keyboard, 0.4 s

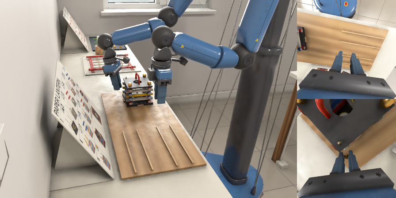R -135 551 1167, 23 97 -7, -27 0 -96, 17. L 55 444 851, 1 100 0, 26 0 -97, 27. Base. Camera 611, 1 47 88, 100 -3 0

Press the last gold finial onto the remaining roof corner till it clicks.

R> d13 r78 s3 e9 x7
